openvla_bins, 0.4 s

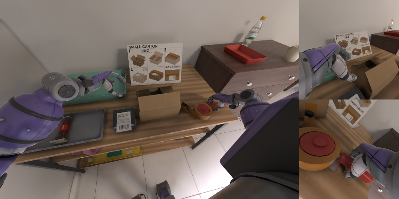R 428 47 679, 0 65 76, -34 -72 61, 38, tips 15 20 124, 21 73 125, 4 73 125, -13 74 122. L -136 -56 475, 56 40 72, -2 88 -47, 60, tips 15 -9 125, 24 -85 125, 6 -85 125, -10 -40 66. Base. Head -22 50. Camera 566, 0 -64 -77

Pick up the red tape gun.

128 128 128 128 128 128 68 140 139 128 129 122 129 128 120 128 128 128 128 128 128 128 128 128 128 159 128 128 128 128 128 128 128 128 128 128 128 128 128 128 128 128 128
